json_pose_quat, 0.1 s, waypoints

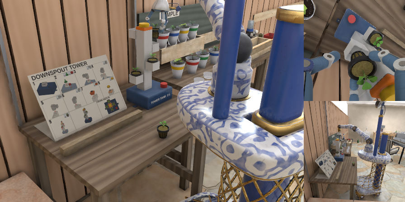R 650 -36 382, -7 20 -98, -32 92 21, 60, tips 0 -38 146, 33 19 146, -33 19 147. Base. Camera -640 733 710, 78 -44 -45, -49 -87 0
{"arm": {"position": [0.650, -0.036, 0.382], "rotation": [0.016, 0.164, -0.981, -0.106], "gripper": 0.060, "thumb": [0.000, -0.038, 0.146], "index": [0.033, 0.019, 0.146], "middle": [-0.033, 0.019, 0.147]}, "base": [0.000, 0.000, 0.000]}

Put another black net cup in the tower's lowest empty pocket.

{"arm": {"position": [0.658, -0.028, 0.375], "rotation": [0.013, 0.158, -0.981, -0.109], "gripper": 0.046, "thumb": [0.000, -0.038, 0.147], "index": [0.028, 0.019, 0.145], "middle": [-0.027, 0.019, 0.146]}, "base": [0.001, 0.000, 0.000]}
